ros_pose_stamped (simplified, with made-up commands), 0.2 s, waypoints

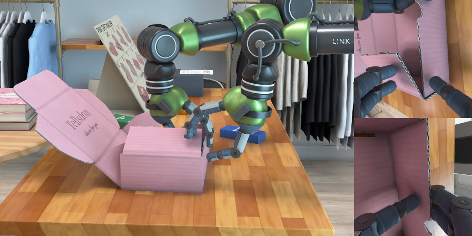R 366 3 54, -67 4 -74, -74 4 67, 0, tips 0 -1 140, 12 13 148, -12 12 149. L 365 129 95, 68 -25 -69, -65 23 -72, 43, tips 0 30 145, 12 -29 147, -12 -29 147. Base. Camera 370 1125 422, 4 -96 -27, -100 -5 0
right_pose: {position: {x: 0.3663, y: 0.0027, z: 0.0538}, orientation: {x: 0.640, y: -0.680, z: -0.261, w: 0.244}}
right_gripper: {position: 0.0000}
right_thumb: {thumb_x: 0.0000, thumb_y: -0.0007, thumb_z: 0.1396}
right_index: {index_x: 0.0115, index_y: 0.0131, index_z: 0.1480}
right_middle: {middle_x: -0.0115, middle_y: 0.0123, middle_z: 0.1489}
left_pose: {position: {x: 0.3652, y: 0.1294, z: 0.0945}, orientation: {x: -0.530, y: 0.751, z: -0.325, w: 0.224}}
left_gripper: {position: 0.0426}
left_thumb: {thumb_x: 0.0000, thumb_y: 0.0305, thumb_z: 0.1453}
left_index: {index_x: 0.0115, index_y: -0.0293, index_z: 0.1469}
left_middle: {middle_x: -0.0115, middle_y: -0.0291, middle_z: 0.1467}
base: {forward: 0.0000, left: 0.0000, turn_left: 0.000}

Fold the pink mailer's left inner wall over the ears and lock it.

right_pose: {position: {x: 0.3641, y: 0.0021, z: 0.0591}, orientation: {x: 0.639, y: -0.679, z: -0.263, w: 0.248}}
right_thumb: {thumb_x: 0.0000, thumb_y: -0.0027, thumb_z: 0.1396}
right_index: {index_x: 0.0115, index_y: 0.0151, index_z: 0.1479}
right_middle: {middle_x: -0.0115, middle_y: 0.0143, middle_z: 0.1489}
left_pose: {position: {x: 0.3665, y: 0.1297, z: 0.0935}, orientation: {x: -0.529, y: 0.753, z: -0.322, w: 0.223}}
left_gripper: {position: 0.0414}
left_thumb: {thumb_x: 0.0000, thumb_y: 0.0309, thumb_z: 0.1453}
left_index: {index_x: 0.0115, index_y: -0.0278, index_z: 0.1471}
left_middle: {middle_x: -0.0115, middle_y: -0.0295, middle_z: 0.1470}
